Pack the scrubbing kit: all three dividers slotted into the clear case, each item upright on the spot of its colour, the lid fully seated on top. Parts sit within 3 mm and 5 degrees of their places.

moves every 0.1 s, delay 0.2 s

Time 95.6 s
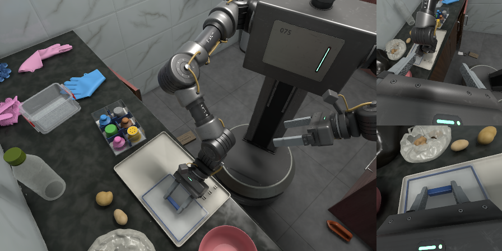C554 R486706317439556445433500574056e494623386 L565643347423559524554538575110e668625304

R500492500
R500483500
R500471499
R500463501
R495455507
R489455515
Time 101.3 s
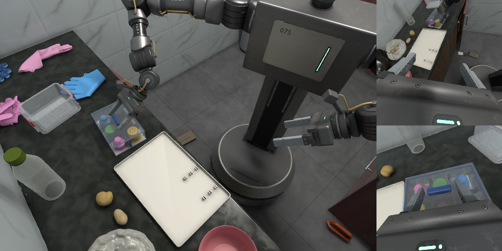C554 R428694396433557453443500582076e452622486 L565643347423559524554538575110e668625304

R505466503
R511459507e501484503
R515452510e501479500
R517450513e501475496
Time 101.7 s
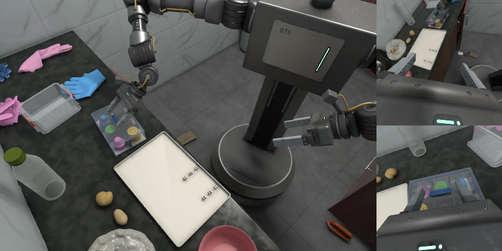C554 R429685397433557453443500582086e453618488 L565643347423559525554538575110e668625304

R516454513e501476494
R513462511e501479493
R509473508e501482495
R505484505e501485496
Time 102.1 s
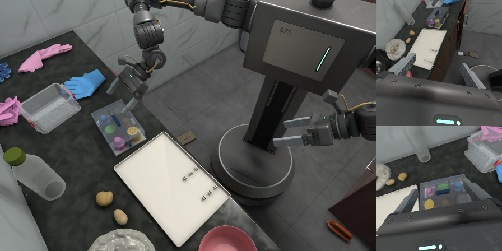C554 R435667401433557453442500582110e453610487 L565643347423559525554538575110e668625304

R502492503e501489497
R501495501
hold
hold
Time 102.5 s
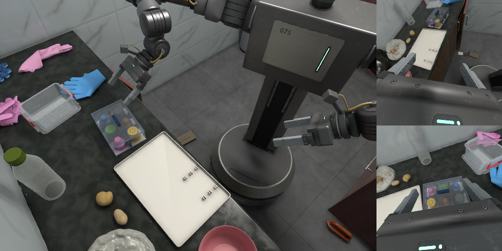C554 R437661403433557453443500582110e454605486 L565643347423559524554538575110e668625304

hold
hold
hold
hold
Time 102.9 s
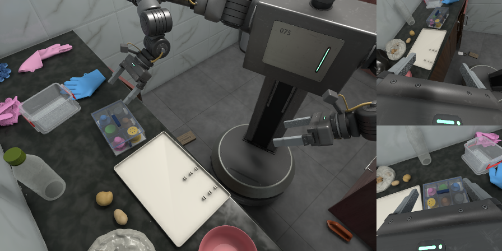C554 R438660403433557453443500582110e454605486 L565643347423559524554538575110e668625304

hold
hold
hold
hold
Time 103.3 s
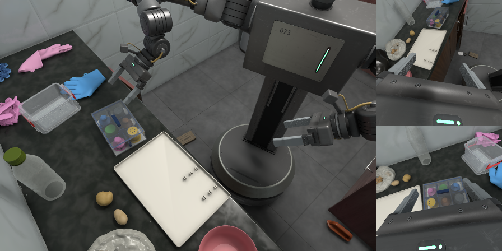C554 R438660403433557453443500582110e454605486 L565643347423559524554538575110e668625304

hold
hold
hold
hold
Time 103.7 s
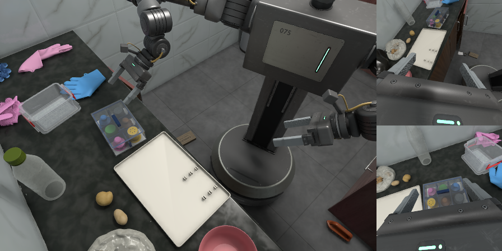C554 R438660403433557453443500582110e454605486 L565643347423559524554538575110e668625304

done
